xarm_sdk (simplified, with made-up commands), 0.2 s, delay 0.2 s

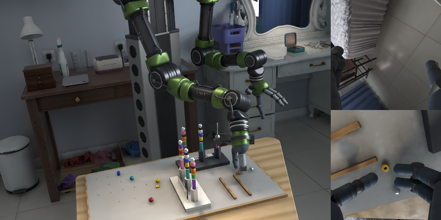R 637 -195 24, 0 0 -100, -78 62 0, 23, tips 0 -20 129, 12 19 130, -12 19 130. L 438 224 68, 66 0 -76, -75 6 -65, 126, tips 0 75 145, 12 -74 147, -12 -74 147. Base. Camera 1346 -957 670, -77 52 -37, 59 81 -9
right.set_servo_cartesian([637.0, -195.5, 24.4, -180.0, -0.1, -128.6])
right.set_gripper_position(152)
right.move_thumb(0.0, -20.4, 129.4)
right.move_index(11.5, 19.4, 130.5)
right.move_middle(-11.5, 19.1, 130.4)
left.set_servo_cartesian([437.8, 224.3, 67.7, -139.1, 1.9, -92.6])
left.set_gripper_position(850)
left.move_thumb(0.0, 75.2, 145.4)
left.move_index(11.5, -74.1, 146.5)
left.move_middle(-11.5, -74.1, 146.5)
base.move(0.0, 0.0, 0.0)

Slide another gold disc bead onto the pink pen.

right.set_servo_cartesian([637.0, -195.7, 12.9, -179.9, 0.0, -128.0])
right.set_gripper_position(154)
right.move_thumb(0.0, -20.5, 129.3)
right.move_index(11.5, 19.2, 130.5)
right.move_middle(-11.5, 18.8, 130.0)
left.set_servo_cartesian([437.8, 224.2, 67.8, -139.1, 2.0, -92.6])
base.move(0.0, -0.1, 0.0)
